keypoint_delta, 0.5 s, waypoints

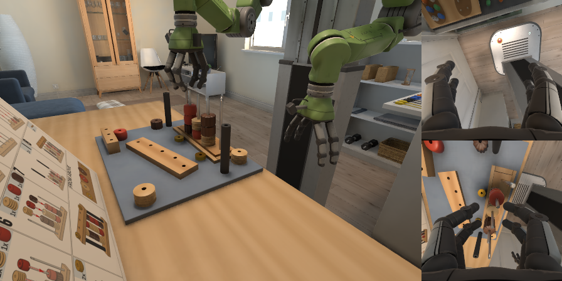R -66 131 654, 0 100 0, 71 1 71, 41, tips 18 -29 146, 18 28 146, -18 28 146, -18 -28 146. L 275 287 557, 0 100 0, -28 1 96, 126, tips 18 74 147, 18 -74 147, -18 -74 147, -18 74 147. Base. Camera 1095, 0 43 90, 100 0 0

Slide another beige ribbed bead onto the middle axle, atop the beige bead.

R459457309498501496502500504t500500501i500501500m500502501r500498500 L500500499 B500500500
